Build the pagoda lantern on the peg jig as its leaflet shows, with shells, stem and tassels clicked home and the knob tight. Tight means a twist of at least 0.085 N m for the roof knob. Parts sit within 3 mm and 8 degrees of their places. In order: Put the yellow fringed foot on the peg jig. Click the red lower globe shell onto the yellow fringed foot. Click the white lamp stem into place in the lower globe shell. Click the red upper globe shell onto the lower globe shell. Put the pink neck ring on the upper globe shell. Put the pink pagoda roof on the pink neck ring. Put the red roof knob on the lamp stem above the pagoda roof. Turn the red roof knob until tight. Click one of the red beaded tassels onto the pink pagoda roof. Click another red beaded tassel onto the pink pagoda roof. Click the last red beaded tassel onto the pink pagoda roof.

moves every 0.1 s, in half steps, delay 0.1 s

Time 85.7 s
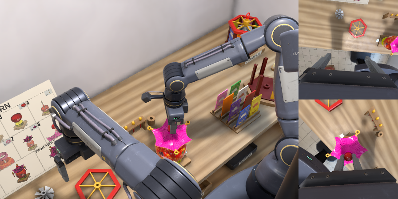C546 R516744445499600499498501600024e586651451 L454710385500600500577500564110e505642326

R502500500502618500500
R502500500502618500500
R502500500500614500500e494490479
R502500500500616502500
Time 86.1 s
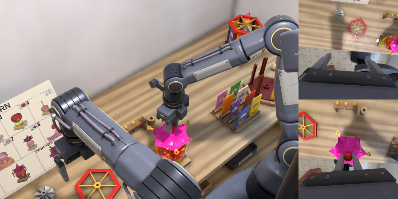C546 R516744445500600500573500568024e585648445 L454710385500600500577500564110e505642326

R502500500502616502500
R502500500502618500500
R502500500500614500500
R502500500500618502500
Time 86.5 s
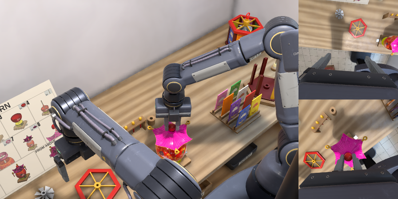C546 R516744446501600501600499493024e583646439 L454710385500600500577500564110e505642327

R502500500500618502500
R502500500502606502515
R502500500502572502509
R502500500502530502500
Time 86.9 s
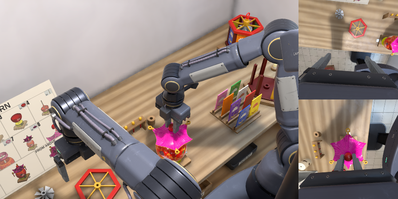C546 R516745446501600501565500424024e581645434 L454710385500600500577500564110e505642327

hold
hold
hold
hold
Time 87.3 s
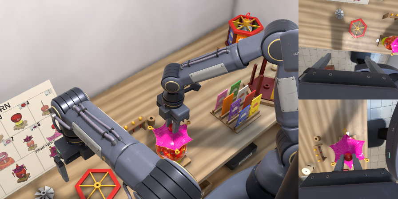C546 R516745446501600501560500420025e581644432 L454710385500600500577500564110e505642327

R502498498
hold
hold
hold
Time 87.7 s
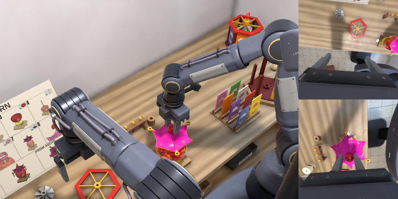C546 R516745446501600501560501420033e581644432 L454710385500600500577500564110e505642326

R502500500500454500500
R502500500500408500500e509508531
R502498500500388500500
R502498500500386500500
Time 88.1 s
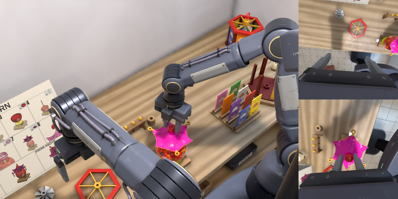C546 R516745446500600501587500451033e582645435 L454710385500600500577500564110e505642326

R502498498500382500500
R502500498500384500500
R502500500500384500500
R502500500500386500500
